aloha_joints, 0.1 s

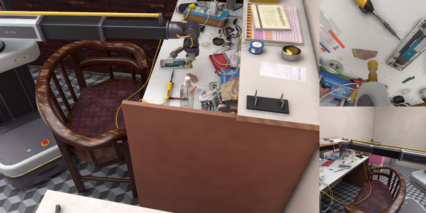R joints -50 91 251 255 0 -91 129, 681 755 48, 0 -1 -100, -98 -20 1, 40. Torso joints 490. Camera 1586 43 950, -61 36 -71, 54 84 -4
[-0.874, 1.582, 0.251, 0.255, 0.000, -1.590, 2.248, 1.00, 0.490]

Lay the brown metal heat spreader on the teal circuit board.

[-0.859, 1.581, 0.258, 0.261, -0.002, -1.587, 2.233, 1.00, 0.490]
